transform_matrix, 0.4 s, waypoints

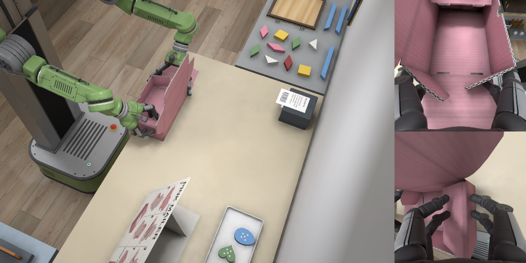R 555 -110 71, 41 40 -82, 2 -90 -43, 38, tips 18 -27 146, 18 26 145, -18 29 146, -18 -29 146. L 528 107 27, 0 -65 -76, -100 -1 1, 126, tips 19 85 142, 18 -90 139, -18 -65 143, -18 54 144. Base. Camera 971 -721 1179, -19 50 -85, 92 39 2
right matrix: 0.913 0.016 0.407 0.555 -0.162 -0.903 0.399 -0.110 0.373 -0.430 -0.822 0.071; gripper: 0.038; thumb: 0.018 -0.027 0.146; index: 0.018 0.026 0.145; middle: -0.018 0.029 0.146; ring: -0.018 -0.029 0.146
left matrix: 0.016 -1.000 0.001 0.528 -0.758 -0.013 -0.652 0.107 0.652 0.010 -0.758 0.027; gripper: 0.126; thumb: 0.019 0.085 0.142; index: 0.018 -0.090 0.139; middle: -0.018 -0.065 0.143; ring: -0.018 0.054 0.144
base: 0.000 0.000 0.000

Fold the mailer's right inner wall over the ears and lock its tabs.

right matrix: 0.915 0.016 0.404 0.556 -0.188 -0.868 0.459 -0.110 0.358 -0.496 -0.791 0.054; gripper: 0.048; thumb: 0.018 -0.032 0.147; index: 0.018 0.032 0.147; middle: -0.018 0.033 0.147; ring: -0.018 -0.033 0.147
left matrix: 0.027 -1.000 -0.002 0.528 -0.766 -0.020 -0.643 0.104 0.642 0.019 -0.766 0.017; thumb: 0.019 0.074 0.148; index: 0.018 -0.084 0.142; middle: -0.018 -0.066 0.143; ring: -0.018 0.055 0.145
